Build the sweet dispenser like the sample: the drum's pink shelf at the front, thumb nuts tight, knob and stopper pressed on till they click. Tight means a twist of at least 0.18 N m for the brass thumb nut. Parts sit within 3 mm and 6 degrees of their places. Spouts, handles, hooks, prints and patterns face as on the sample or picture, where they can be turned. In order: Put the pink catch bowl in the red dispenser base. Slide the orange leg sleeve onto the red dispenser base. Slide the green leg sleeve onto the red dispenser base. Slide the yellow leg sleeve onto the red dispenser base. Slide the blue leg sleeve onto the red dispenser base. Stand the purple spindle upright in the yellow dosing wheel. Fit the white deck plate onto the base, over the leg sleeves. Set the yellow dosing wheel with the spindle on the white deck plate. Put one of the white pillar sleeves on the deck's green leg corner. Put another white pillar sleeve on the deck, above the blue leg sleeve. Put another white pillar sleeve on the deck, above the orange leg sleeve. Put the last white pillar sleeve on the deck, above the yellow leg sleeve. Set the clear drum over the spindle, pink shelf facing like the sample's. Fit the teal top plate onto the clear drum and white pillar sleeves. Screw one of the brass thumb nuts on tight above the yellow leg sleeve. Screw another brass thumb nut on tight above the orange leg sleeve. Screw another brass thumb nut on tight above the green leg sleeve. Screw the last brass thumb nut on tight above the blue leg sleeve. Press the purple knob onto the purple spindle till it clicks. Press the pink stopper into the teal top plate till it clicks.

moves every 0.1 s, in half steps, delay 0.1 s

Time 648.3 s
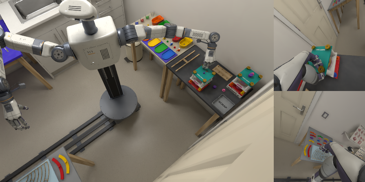C562 R330719328500600500530500405096t515488623i521606624m504606625r487607622l472604602e291662426 L616779451500600500516500599017t515470625i524437626m506439625r490458556l478458551e545729496

L502500500500474500500t500502500i500497500m500497500
L500500500500456502500t500504500i500495500m500495500
L499500502500432502500t500506500i500492500m500492500r500501502l500501502
L499500502500412500500t500506499i500495499r500501504l500501503
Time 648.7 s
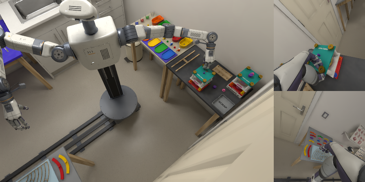C562 R330719328500600500530500405096t515488623i521606624m504606625r487607622l472604602e291662426 L616779451500600500482500598028t515476625i524432626m506434625r490458557l478458552e539734502

L497500503500404500500t500502499m500496500r501503505l501502505e441522554
L497500503500404500500t500499500i499500500r500501506l500501503e448532532
L498500500500406500500l500500503e459542510
L500500498500404498500r500499503l500500502
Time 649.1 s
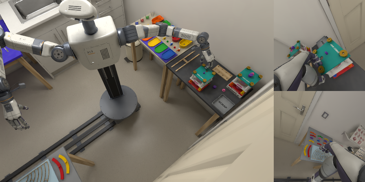C562 R330719328500600500530500405096t515488623i521606624m504606625r487607622l472604602e291662426 L615779452500600500428500570033t515477624i524429625m506430625r490460563l478460556e528741509

L500500498500402500500r500500502
L498500500500402500500r500500502l501500501
L498500500500400500500l501500501
L498502500500400500500t500496500i500505500m500503500l501501502
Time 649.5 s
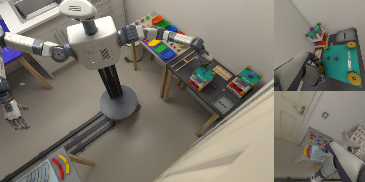C562 R330719328500600500530500405096t515488623i521606624m504606625r487607622l472604602e291663426 L615779452500600500400500504032t515477625i523430626m506430625r490460565l478460558e528747504

L500500500500416500500t500495500i500506500m500505500
L500500500502438501500t500495500i500506500
L500500500502466501500t500495500i500506500m500505500
L500502502500492502500t500495500i500504500m500505500
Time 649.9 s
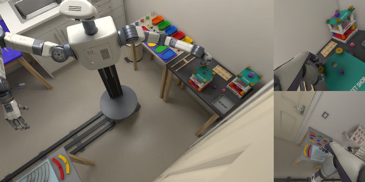C562 R330719327500600500530500405096t515488623i521606624m504606625r487607622l472604602e291663426 L615779452501600500413501451022t515472625i524435626m506435625r490460566l479461560e533749495

L500500502500518502500t500500499i500501499m500505500
L500502502502540501500t500500499m500505500
L500502502500564500500t500494499i500505499m500501500
L500502500498586500500t500489498i499508499m500501499r500500498l500500498e470482555
